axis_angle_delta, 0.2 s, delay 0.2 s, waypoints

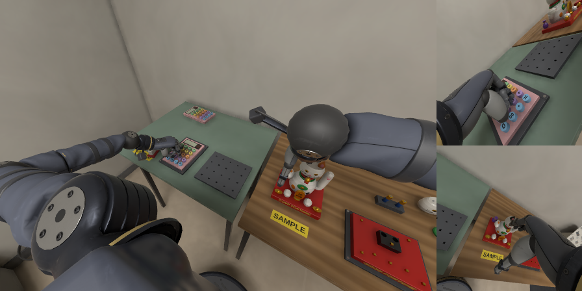R 433 85 270, 0 0 -100, 100 0 0, 96, tips 15 -12 123, 21 106 124, 4 106 125, -13 107 122, -28 104 102. L 358 535 48, 29 -19 -94, -90 29 -33, 0, tips 21 -44 80, 17 -49 125, 6 -44 75, -10 -40 66, -22 -39 60. Base. Camera 112 56 601, 53 49 -69, 67 -74 0

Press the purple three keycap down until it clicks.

right position: -0.1 0.0 0.0; rotation: 0.66 -0.75 -0.01 0.1
left position: -0.2 0.8 -0.5; rotation: 0.74 -0.46 -0.49 0.1; thumb: 0.0 0.0 0.0; index: 0.0 0.0 0.0; middle: 0.0 0.0 0.0; ring: 0.0 0.0 0.0; little: 0.0 0.1 0.1
base: 0.0 0.0 0.0
